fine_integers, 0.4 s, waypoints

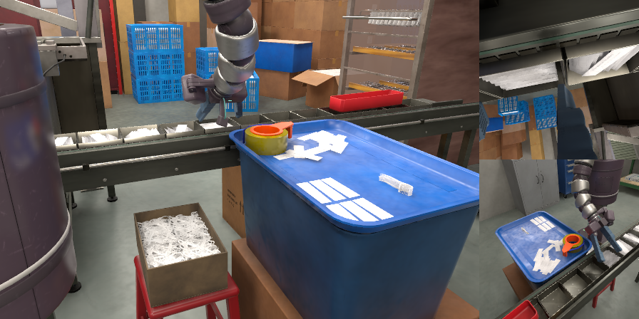R 743 12 765, 53 61 -59, -72 69 5, 104. Camera -233 -494 1056, 86 34 -37, 37 -93 1
74302,1219,76541,-8607,20751,5029,10359

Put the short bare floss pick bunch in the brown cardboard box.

72814,-1455,81603,-8047,21114,5669,10359
